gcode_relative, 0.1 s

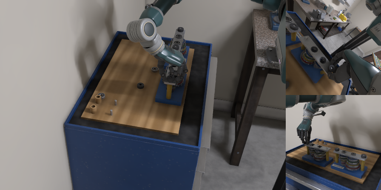R 422 -45 124, -3 -1 -100, -94 -34 3, 28, tips 15 25 125, 24 68 125, 7 68 125, -10 40 66, -22 39 60. Base. Camera 334 950 831, 14 -77 -62, -98 -21 3

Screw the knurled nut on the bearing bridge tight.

G91 G1 X0.0 Y0.0 Z0.0 A0.0 B0.3 C3.3 S7.2
M100 (thumb) 0.0 1.0 0.0
M100 (index) 0.0 -1.5 -0.4
M100 (middle) 0.0 -1.0 0.0
